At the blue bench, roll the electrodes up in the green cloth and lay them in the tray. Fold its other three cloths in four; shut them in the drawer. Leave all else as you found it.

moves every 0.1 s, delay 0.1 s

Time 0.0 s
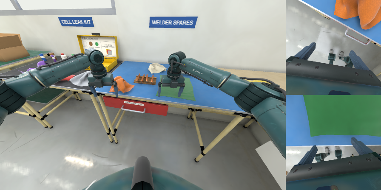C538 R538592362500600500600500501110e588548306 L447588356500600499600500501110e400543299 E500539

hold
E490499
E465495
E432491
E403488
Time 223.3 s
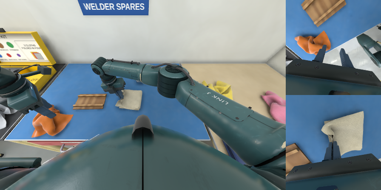C551 R468615336524597498597476494002e522551305 L410584295500600500571500429044e365536236 E500552

R500504500
hold
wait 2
R500502500500500500510
R500501500500500500514e502504499
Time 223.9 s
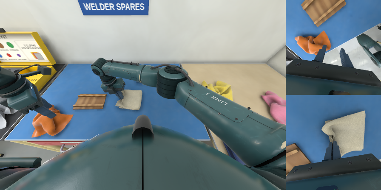C551 R468615336524597498597476494002e522552304 L410584295500600500571500429044e365536236 E500552

R499501500500500502500e503505501
R497499499500500504507e507503503
R496498498501500505500
R496498498501501505504
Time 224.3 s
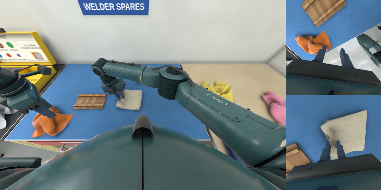C551 R467615336521598498597479494020e523553305 L410584295500600500571500429044e365536236 E500552

R496498499500500505500
R497499499500500504500
hold
R499500500500500501500
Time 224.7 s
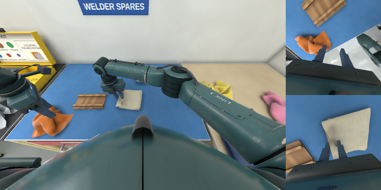C551 R466615335515599499599485493024e527554306 L410583295500600500571500429044e365536236 E500552

hold
hold
hold
R500500497500500501500
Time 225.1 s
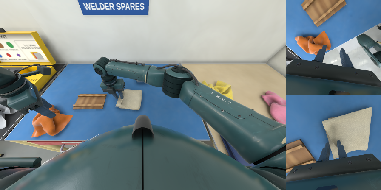C551 R465615335514599499599486493024e527554306 L410583295500600500571500429044e365536236 E500552

R499500494500500502503
R498501491500500504503
R497501489500500505500
R497501488
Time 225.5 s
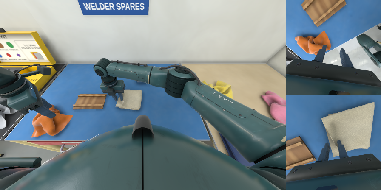C551 R465615332509600499599490493027e530555307 L410583295500600500571500429044e365536236 E500552

R495500488500500502500
R494500488
R494500489
R493499489
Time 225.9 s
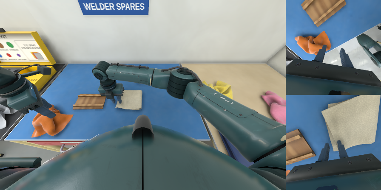C551 R463615327507600499600493493027e532557308 L410583295500600500571500429044e365536236 E500552

R494499490
R495495491
R496491492
R497489495
